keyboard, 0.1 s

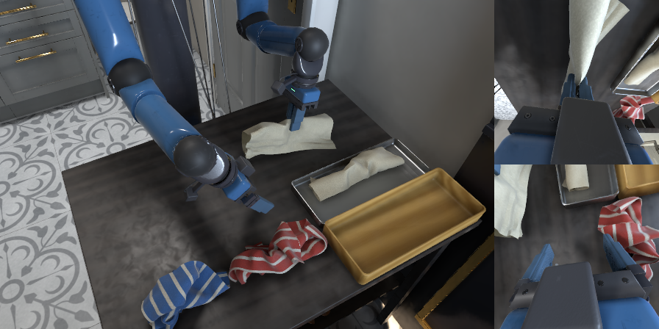R 14 695 520, 51 82 27, 46 0 -89, 94. L 120 707 752, -13 98 -17, 47 -9 -88, 10. Base. Camera 790, 0 76 65, 100 1 0

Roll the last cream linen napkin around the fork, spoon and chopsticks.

L> a1 f4 w1 x2
